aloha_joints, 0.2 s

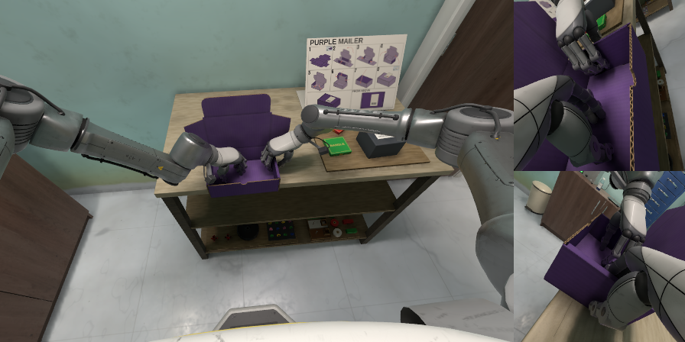R joints 61 48 -77 88 117 -43 -63, 620 -118 846, 0 15 -99, -4 99 15, 4, tips 17 42 132, 24 62 134, 7 63 133, -11 65 130. L joints 80 41 -120 98 8 -17 84, 603 33 839, 7 2 -100, -53 85 -2, 40, tips 14 -24 134, 25 -80 136, 7 -80 135, -11 -80 131. Torso joints 785. Base. Head -5 52. Camera 128 -10 1477, 61 -5 -79, -9 -100 0
[1.397, 0.708, -2.093, 1.718, 0.135, -0.301, 1.464, 0.39, 0.014, -0.024, 0.134, 0.025, -0.080, 0.136, 0.007, -0.080, 0.135, -0.011, -0.080, 0.131, 1.063, 0.832, -1.336, 1.528, 2.041, -0.745, -1.099, 0.04, 0.017, 0.042, 0.132, 0.024, 0.062, 0.134, 0.007, 0.063, 0.133, -0.011, 0.065, 0.130, 0.785, 0.000, 0.000, 0.000, -0.092, 0.915]

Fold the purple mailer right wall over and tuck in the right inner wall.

[1.332, 0.716, -2.053, 1.691, 0.088, -0.293, 1.454, 0.58, 0.011, -0.005, 0.135, 0.025, -0.080, 0.135, 0.007, -0.080, 0.135, -0.011, -0.080, 0.131, 1.068, 0.829, -1.334, 1.528, 2.044, -0.747, -1.095, 0.00, 0.018, 0.070, 0.119, 0.023, 0.048, 0.129, 0.006, 0.057, 0.131, -0.011, 0.062, 0.129, 0.784, 0.000, 0.000, 0.000, -0.091, 0.915]
